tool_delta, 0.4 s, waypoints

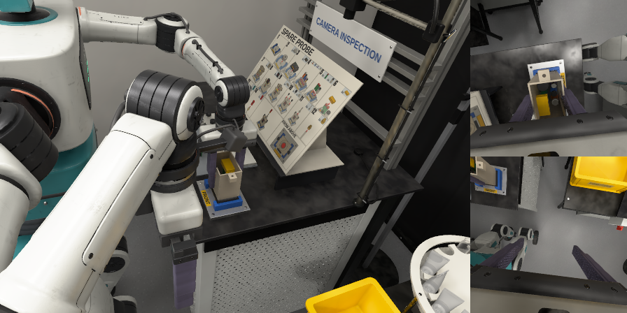R -53 429 283, 0 100 0, 36 0 -93, 128. L 26 586 624, 0 100 0, -94 0 -34, 57. Base. Camera 653, 6 63 78, 100 -9 0

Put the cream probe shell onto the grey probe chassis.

R500500500 L500500509500500500489 B500500500
